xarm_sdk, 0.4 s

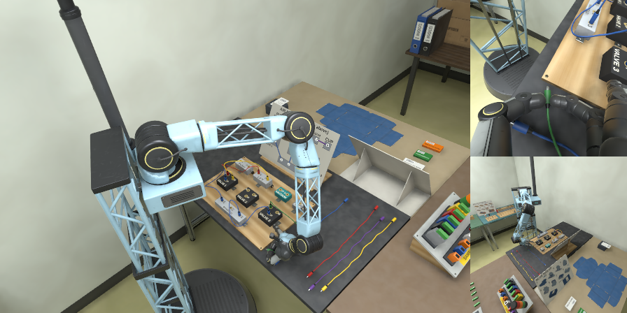R 400 -108 17, -39 56 -73, 72 68 14, 6, tips 0 -17 158, 30 111 168, 0 12 159, -30 112 167. Camera 100 -960 1393, 17 74 -66, 94 -32 -11
arm.set_servo_cartesian([400.3, -107.5, 17.3, 168.9, -41.6, 141.1])
arm.set_gripper_position(31)
arm.move_thumb(0.0, -16.8, 158.0)
arm.move_index(30.3, 111.0, 167.9)
arm.move_middle(0.0, 12.1, 159.3)
arm.move_ring(-30.3, 112.1, 167.2)

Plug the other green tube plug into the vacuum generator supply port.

arm.set_servo_cartesian([411.4, -171.6, 24.5, 169.4, -42.2, 147.9])
arm.set_gripper_position(0)
arm.move_thumb(0.0, -11.8, 154.5)
arm.move_index(30.3, 98.9, 174.3)
arm.move_middle(0.0, 5.1, 155.3)
arm.move_ring(-30.3, 99.4, 174.8)
